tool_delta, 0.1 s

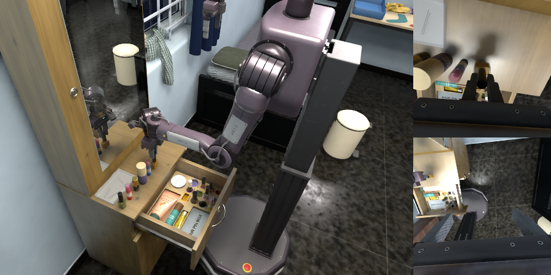R 60 489 1174, 0 100 0, 41 0 91, 110. L -158 932 874, 0 100 -1, 33 1 95, 17. Base. Camera 1730, 6 68 73, 100 -8 0

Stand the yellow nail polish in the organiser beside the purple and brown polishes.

R500500500500500500500 L493500495500500500495 B500500500
